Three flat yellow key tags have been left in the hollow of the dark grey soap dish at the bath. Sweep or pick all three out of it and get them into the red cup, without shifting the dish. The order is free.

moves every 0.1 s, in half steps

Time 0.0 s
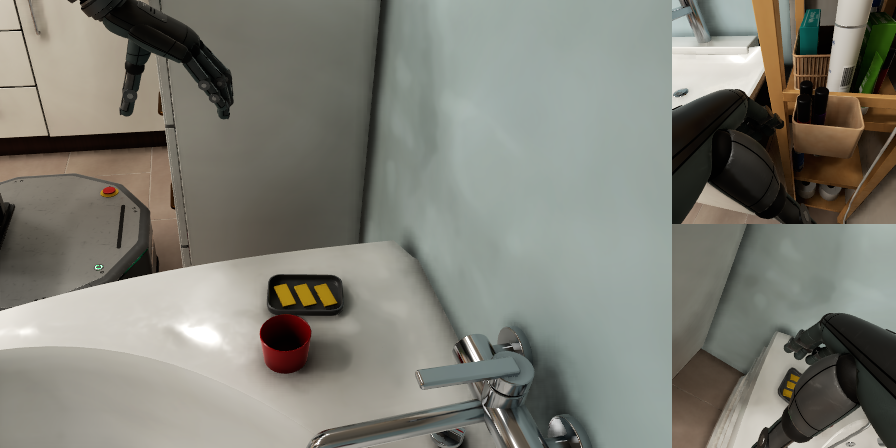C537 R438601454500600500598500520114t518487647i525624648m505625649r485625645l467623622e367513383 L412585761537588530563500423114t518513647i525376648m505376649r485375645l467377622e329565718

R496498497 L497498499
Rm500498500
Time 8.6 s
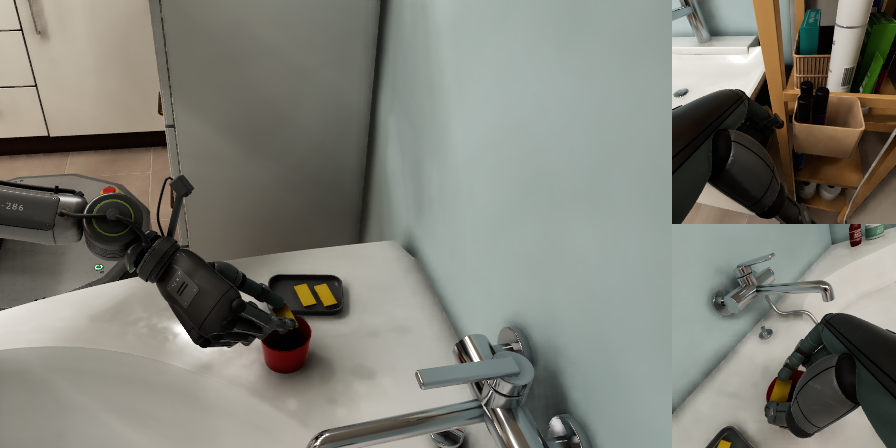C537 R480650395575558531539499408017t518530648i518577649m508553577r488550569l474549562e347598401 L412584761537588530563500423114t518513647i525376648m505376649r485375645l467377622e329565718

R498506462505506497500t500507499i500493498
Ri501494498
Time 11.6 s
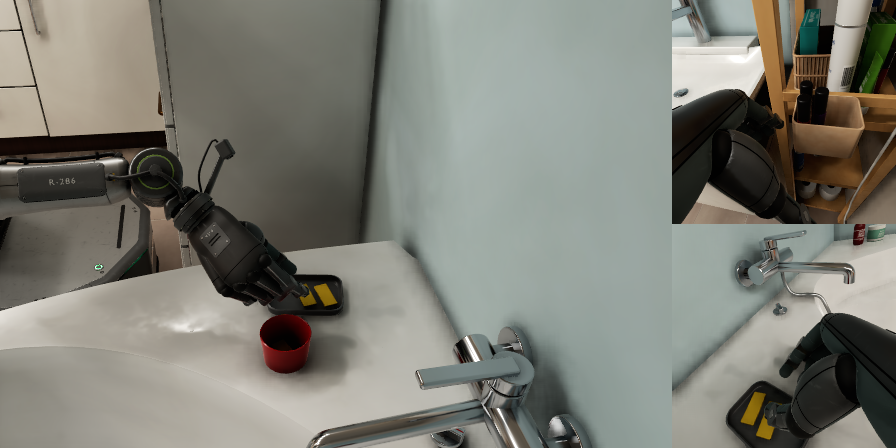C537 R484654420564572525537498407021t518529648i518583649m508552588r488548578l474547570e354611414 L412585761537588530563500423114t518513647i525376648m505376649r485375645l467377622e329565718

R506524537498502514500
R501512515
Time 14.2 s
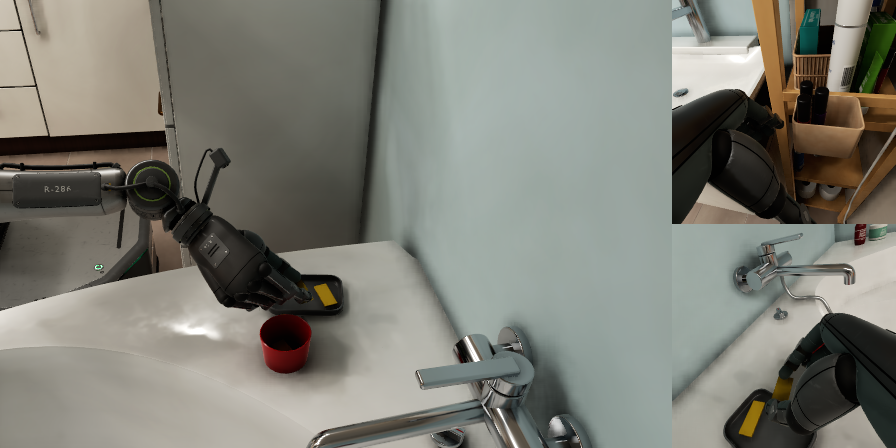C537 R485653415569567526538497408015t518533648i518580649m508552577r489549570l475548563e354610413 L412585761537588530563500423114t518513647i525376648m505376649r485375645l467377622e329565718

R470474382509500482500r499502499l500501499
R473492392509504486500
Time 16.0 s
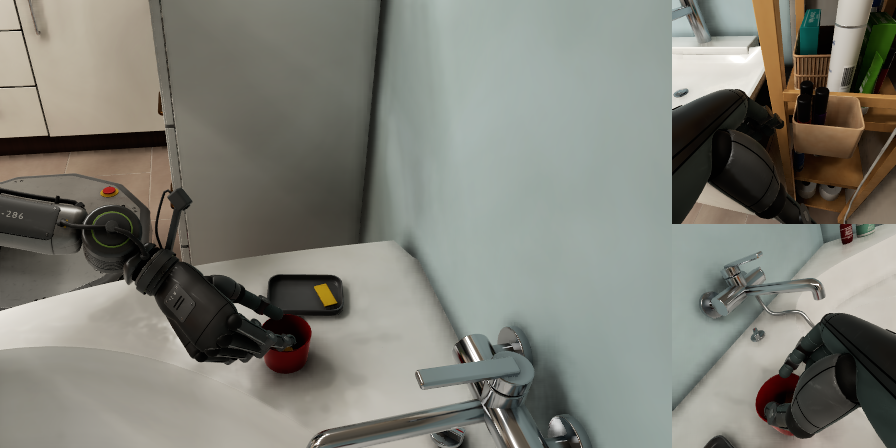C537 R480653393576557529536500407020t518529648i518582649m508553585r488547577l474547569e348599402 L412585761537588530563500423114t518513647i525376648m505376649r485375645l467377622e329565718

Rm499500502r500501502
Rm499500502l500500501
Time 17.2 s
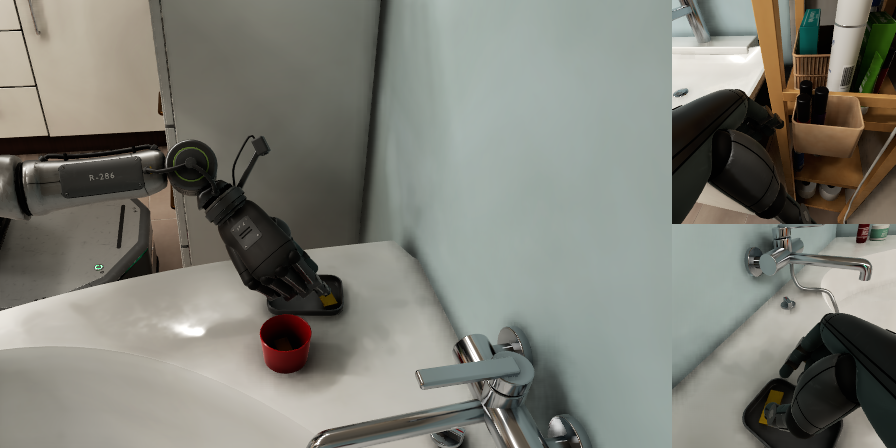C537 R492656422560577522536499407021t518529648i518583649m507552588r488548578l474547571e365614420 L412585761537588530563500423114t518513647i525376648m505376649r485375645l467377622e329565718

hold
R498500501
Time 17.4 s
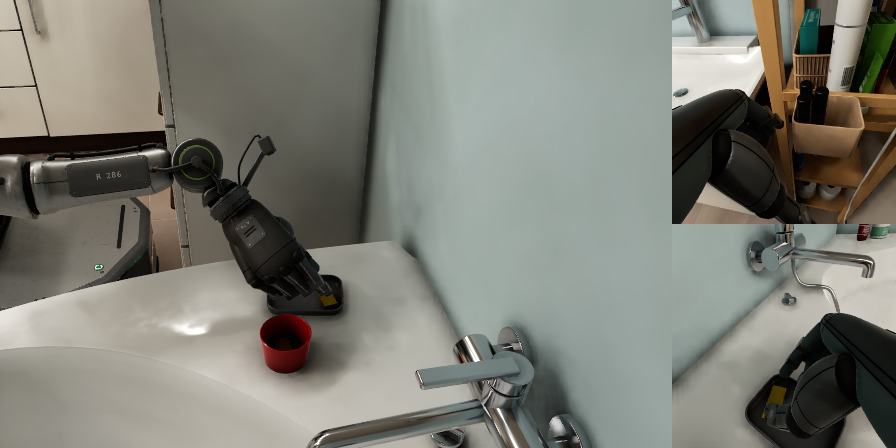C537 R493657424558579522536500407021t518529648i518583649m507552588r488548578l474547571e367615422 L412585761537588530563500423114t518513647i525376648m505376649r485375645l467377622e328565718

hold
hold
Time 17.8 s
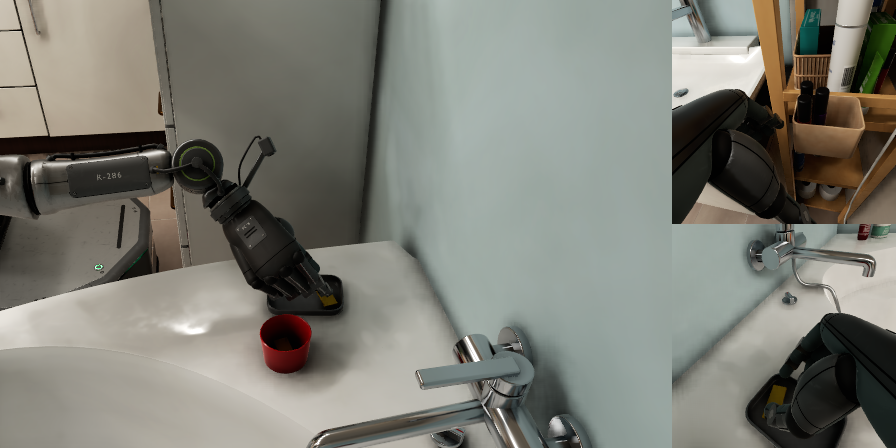C537 R494658424558578523536500407021t518529648i518583649m507552588r488548578l474547571e367615422 L411585761537588530563500423114t518513647i525376648m505376649r485375645l467377622e328565718

R514532506
R509530504
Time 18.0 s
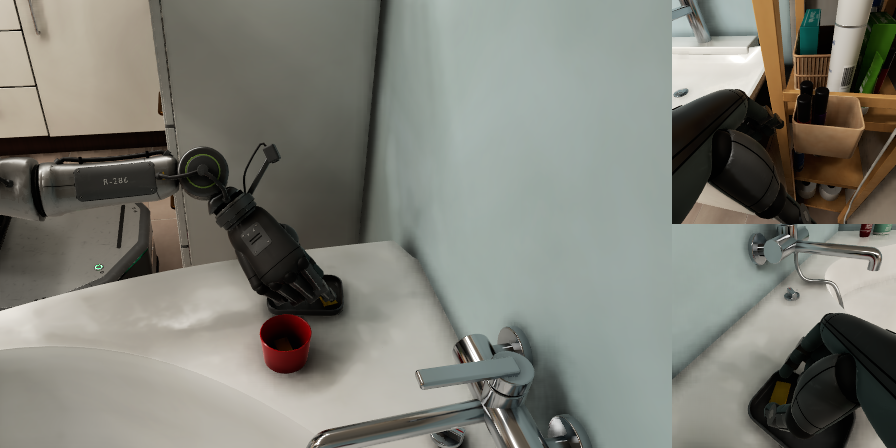C537 R495661425558578523536500407021t518529648i518583649m507552588r488548578l474547571e368617424 L412585761537588530563500423114t518513647i525376648m505376649r485375645l467377622e328565718

R505522502
R502516499t500502500i500498500
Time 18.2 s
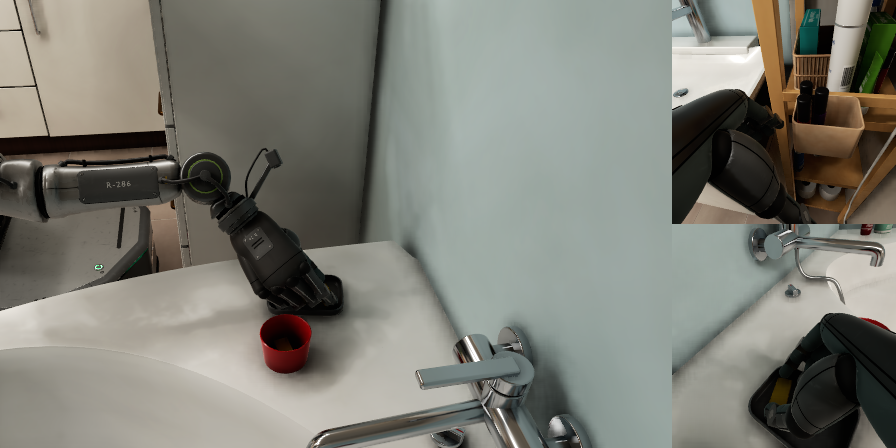C537 R495663425558578523536500407021t518529648i518583649m507552588r488548578l474547571e369618426 L412585761537588530563500423114t518513647i525376648m505376649r485375645l467377622e329565718

R499510498t500505500i500495500
Rt500505500
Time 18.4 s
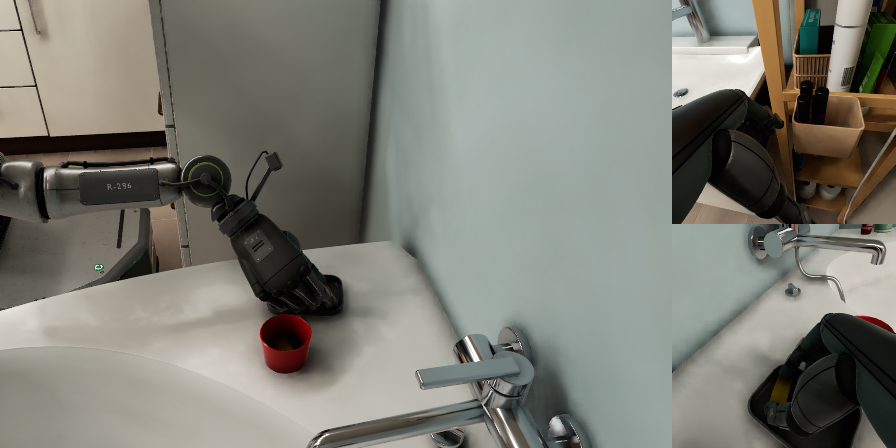C537 R496664425558578523536500407017t518531648i518581649m507552588r488548578l474547571e369618426 L412585761537588530563500423114t518513647i525376648m505376649r485375645l467377622e329565718

Rt500505500i500494500
Rt499505500i500494500
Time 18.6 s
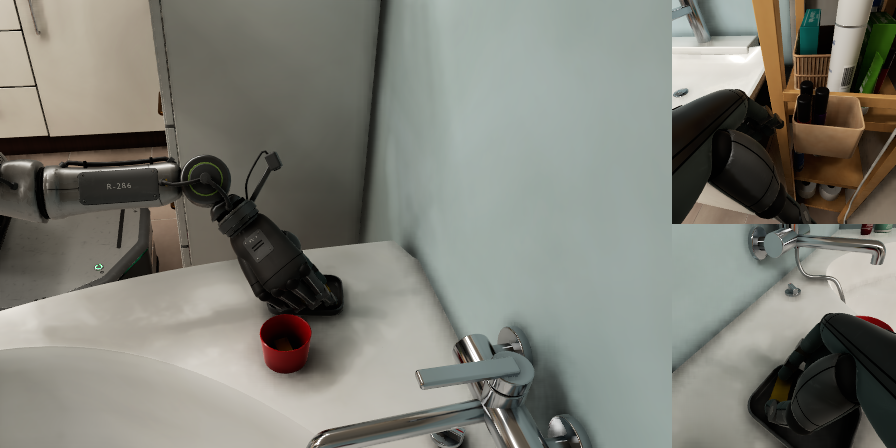C537 R495664425558578523536500407015t518532648i518579650m507552588r488548578l474547571e369618426 L411585761537588530563500423114t518513647i525376648m505376649r485375645l467377622e328565718

Rt499503499i500496499
R499504498t500508497i501491497m500500497r500501498l501500498
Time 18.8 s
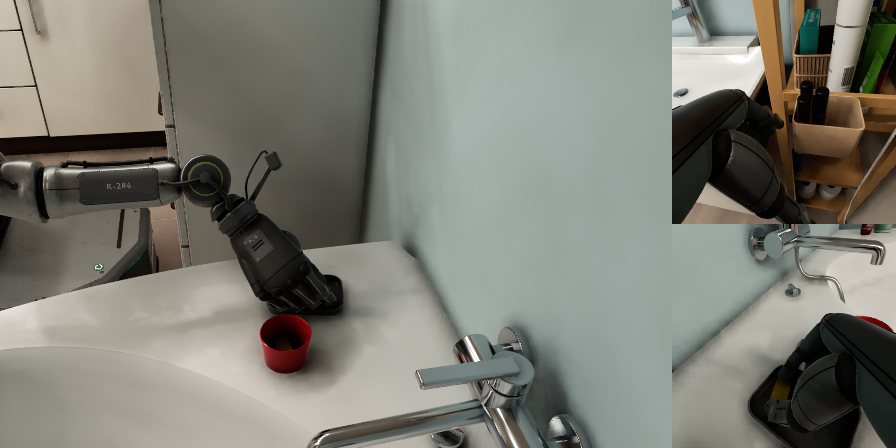C537 R495664425558578523536500407015t518532648i518579650m507552588r488548578l474547571e369618426 L412585761537588530563500423114t518513647i525376648m505376649r485375645l467377622e328565718

Rt501513496i502486496m500500496r500500496l501500497
R497502499t501514496i502486496
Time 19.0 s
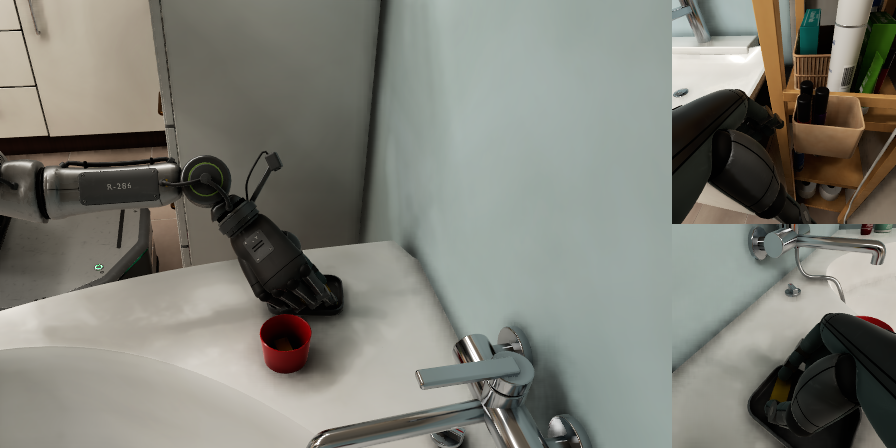C537 R496664425558578523536500407016t519532648i518579650m507552585r488548576l475547568e369618426 L412585761537588530563500423114t518513647i525376648m505376649r485375645l467377622e329565718

R498494501m500500496r500500497l501501497
R497484499m500500496r500500497l501501497
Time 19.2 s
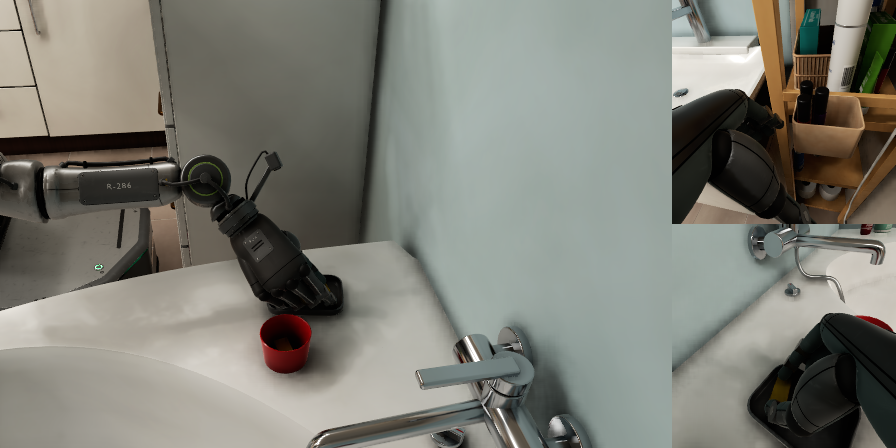C537 R495664425558578523536500407016t519532648i518579650m507552583r488548574l475548567e369618426 L412585761537588530563500423114t518513647i525376648m505376649r485375645l467377622e329565718

R496470493501498493500t500512497i501488497m500500496r500500497
R488460481502496486500t500508498i501492498m500500496r500501497l500500497
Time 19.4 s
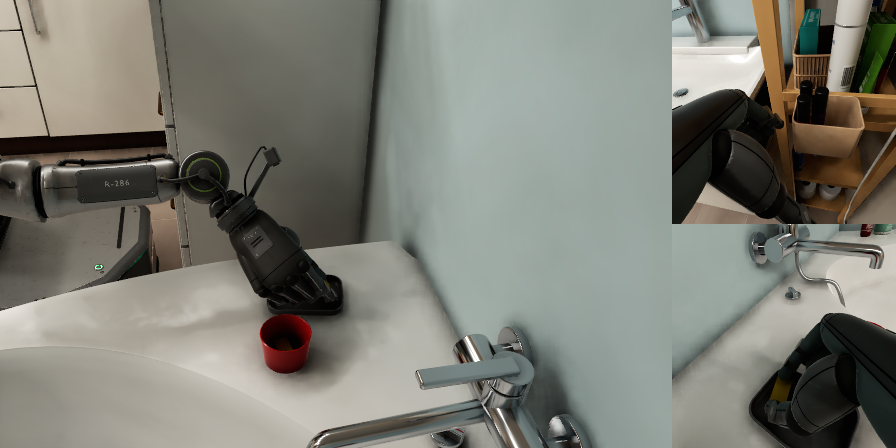C537 R495661424559577523537499407016t518532648i518579650m507552581r489548572l475548565e369617425 L412585761537588530563500423114t518513647i525376648m505376649r485375645l467377622e328565718

R476452458504496478500t500507499i501493498m500500496r500501497
R466448434506496472500m500501497l500501498
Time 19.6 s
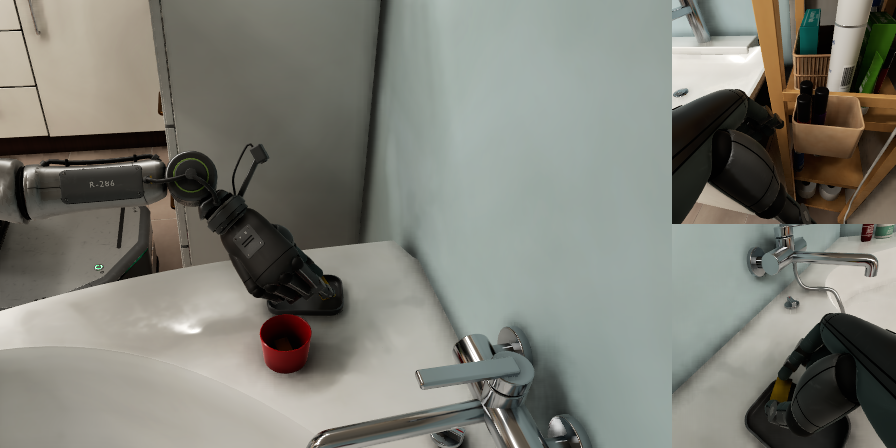C537 R493656420564573524538498407016t518531648i519579649m508552578r489548570l475548563e365615421 L412585761537588530563500423114t518513647i525376648m505376649r485375645l467377622e328565718

R457454414507498474500r499501498
R453464405506498477500t500508498r499502499l500501499
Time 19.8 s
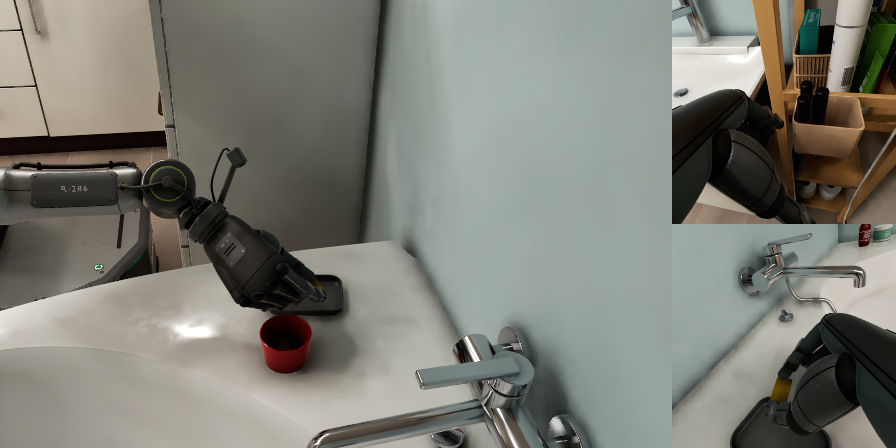C537 R491653415569568526538497408016t518531648i519578649m508553577r488549570l475549563e359610414 L412585761537588530563500423114t518513647i525376648m505376649r485375645l467377622e328565718

R450480400509500482500
R451492402510500485500i500494499
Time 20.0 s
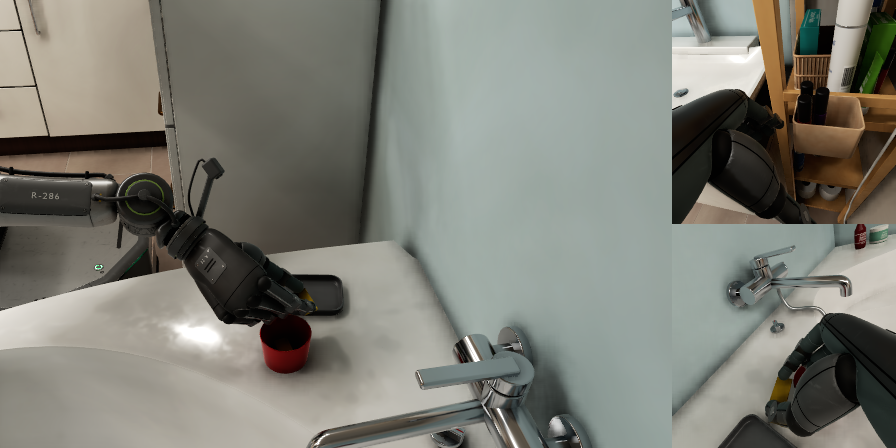C537 R487650406572563528538496408016t518532648i519579649m508553577r488550569l474549562e354604407 L411585761537588530563500423114t518513647i525376648m505376649r485375645l467377622e328565718

R455502415511502490500t500507499
R465508433510504493500
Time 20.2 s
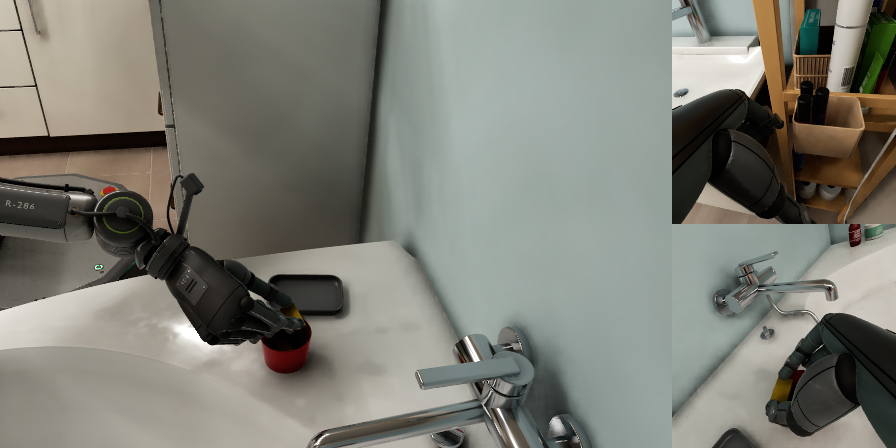C537 R482650396575559530538499407016t518532648i518579650m508553577r488550569l474549562e350600403 L412584761537588530563500423114t518513647i525376648m505376649r485375645l467377622e329565718

R480506461
R491504482m500500501
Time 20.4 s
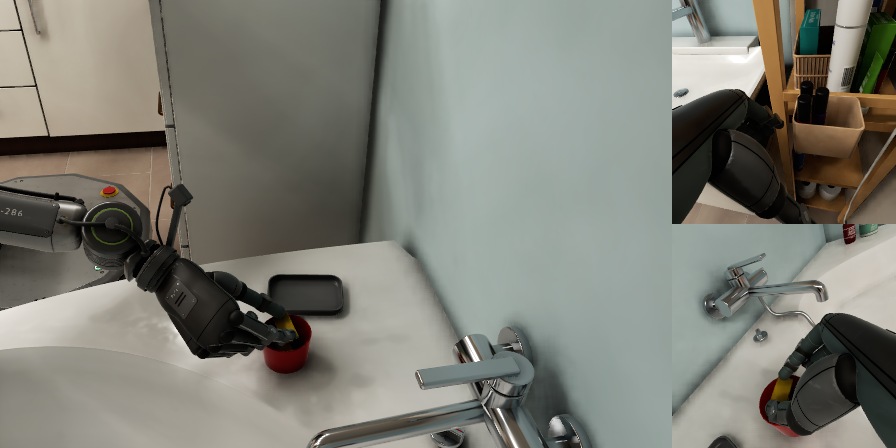C537 R480651393576557530537500407016t518532648i518579650m508553577r488550569l474549562e348598401 L412584761537588530563500423114t518513647i525376648m505376649r485375645l467377622e329565718

hold
hold
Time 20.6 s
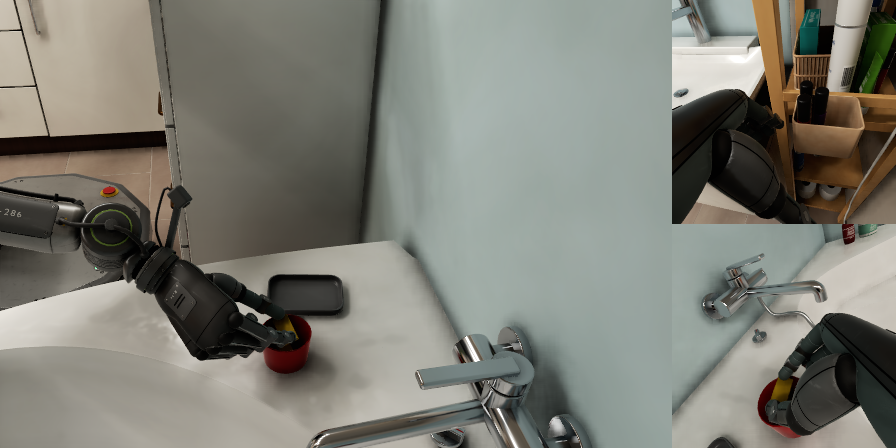C537 R480651393576557530537500407016t518532648i518579650m508553578r488550569l474549562e348598401 L412585761537588530563500423114t518513647i525376648m505376649r485375645l467377622e329565718

hold
R500502500
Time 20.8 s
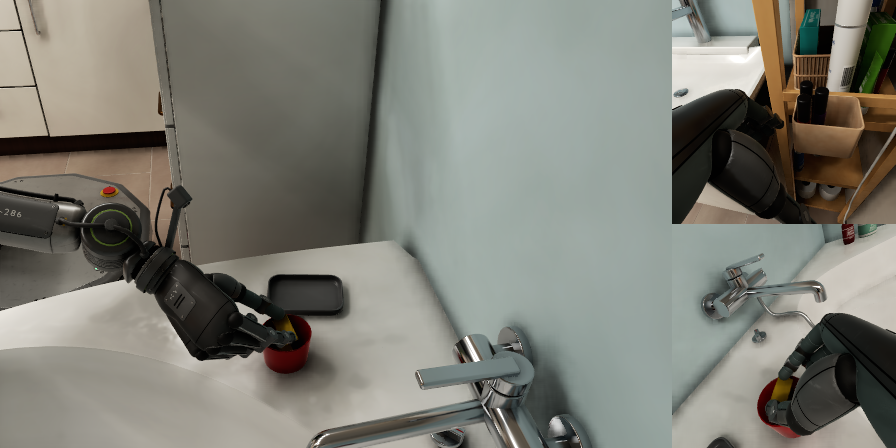C537 R480651393576558530537500407016t518532648i518579650m508553578r488550569l474549562e348598401 L412585761537588530563500423114t518513647i525376648m505376649r485375645l467377622e329565718

R501508502l500500501
Rt501504499i501495499m500500502r500499502l501499502
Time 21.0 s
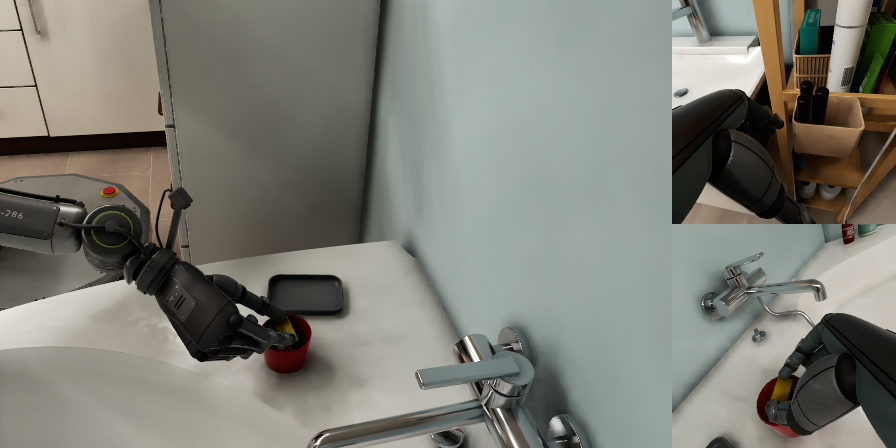C537 R480652393576558530537500407016t518532648i518579650m508553578r488550569l474549563e348598402 L412585761537588530563500423114t518513647i525376648m505376649r485375645l467377622e329565718

R498506501t500500499i500500499m500499506r500497504l501498504
Rt500497500i500502500m500500505r501497505l501498507
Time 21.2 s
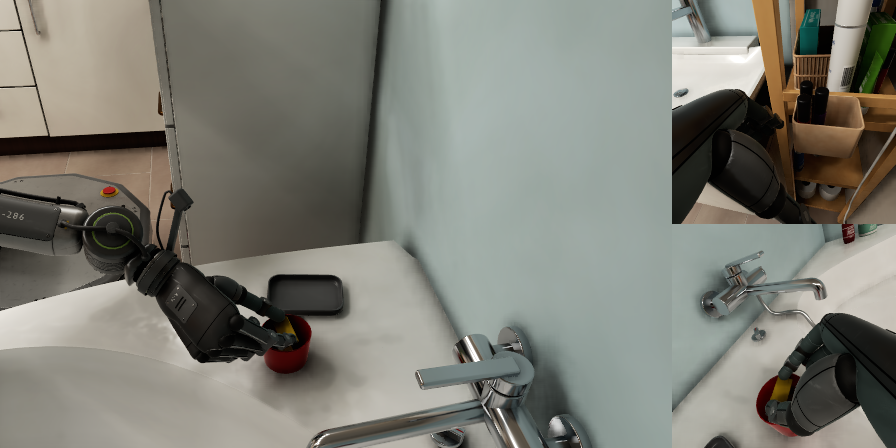C537 R480653393576558530537500407016t518532648i518580649m508552581r488548572l475547565e348599402 L412585761537588530563500423114t518513647i525376648m505376649r485375645l467377622e329565718

Rt500497500i500503500m500500503r500499507
Rm500500503r500501504l500499504
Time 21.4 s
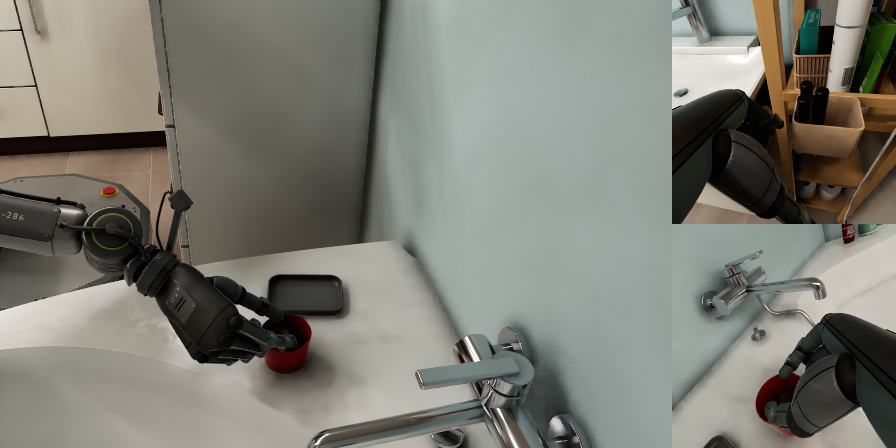C537 R480653393576558530537500407018t518530648i518581649m508552583r489547575l475547569e348599402 L412585761537588530563500423114t518513647i525376648m505376649r485375645l467377622e329565718

Rr500501504l500500502
Rm500500503
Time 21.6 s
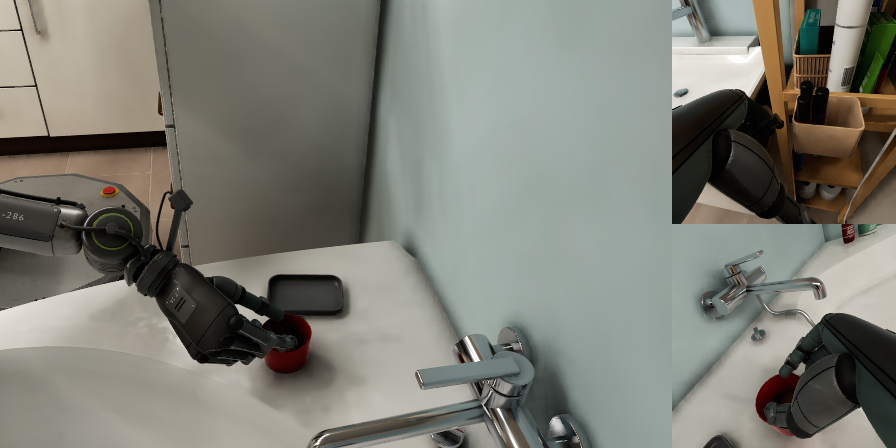C537 R480653393576558530537500407020t518529648i518583649m508552585r488548578l474546571e348599402 L412585761537588530563500423114t518513647i525376648m505376649r485375645l467377622e329565718

R500496500t500499500i499501500m500500503r500500501
R498482501499498498500t500498500i499502500
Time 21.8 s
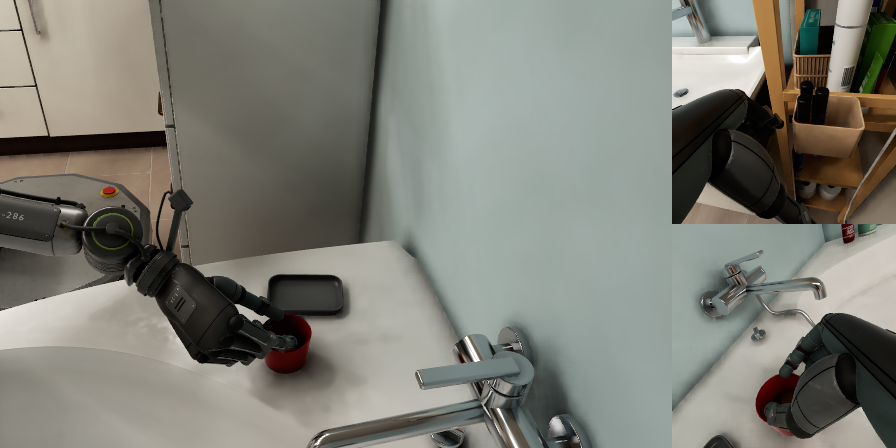C537 R480653393576558530537500407020t518529648i518583649m508551587r488548579l474547571e348599402 L412585761537588530563500423114t518513647i525376648m505376649r485375645l467377622e329565718

R496464502t500499500i500501500m500500502
R489444506495494498500t500496500i500503500
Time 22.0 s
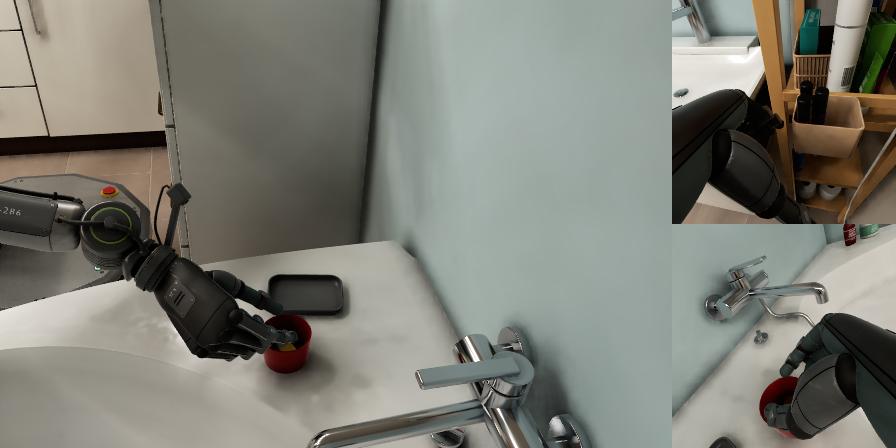C537 R480651393576557530537499407022t518528648i518584650m508551587r488548579l474547571e348597401 L412585761537588530563500423114t518513647i525376648m505376649r485375645l467377622e329565718

R481430510492492497500t500493500i500506500
R473424517492490497500t500490500i500509500
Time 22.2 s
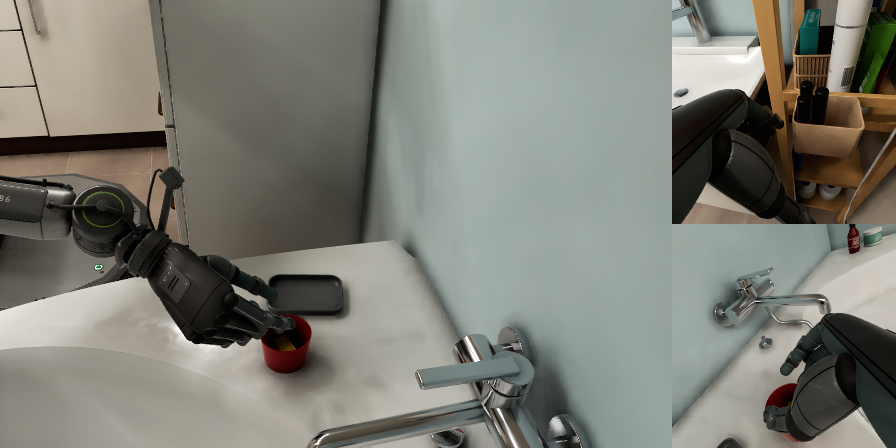C537 R479645394576558530539497408026t517525648i518587650m508552588r488548579l474547571e346593398 L412585761537588530563500423114t518513647i525376648m505376649r485375645l467377622e329565718

R466424522491488500500t500489500i500511500
R461428525492486502500t500488500i500511500
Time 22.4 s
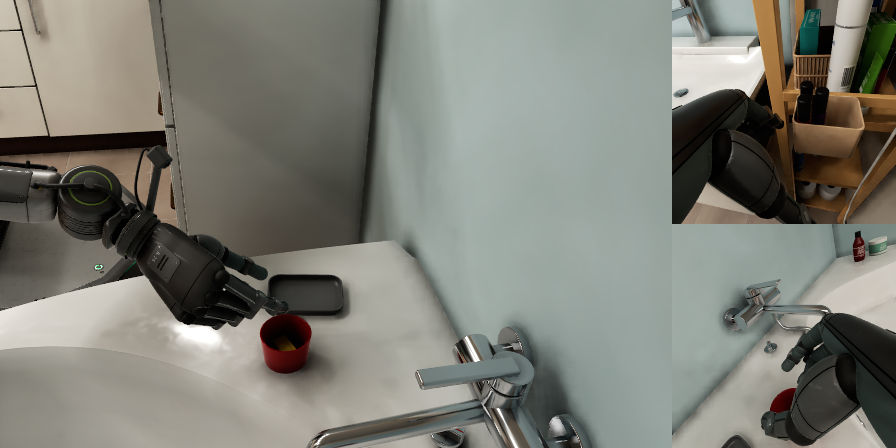C537 R475636396575559532543494410039t517517648i518595650m508552588r488548579l474547571e343586393 L412584761537588530563500423114t518513647i525376648m505376649r485375645l467377622e329565718

R458434528491486505500t501488500i500511500
R459446526491486505500t500489500i500511500
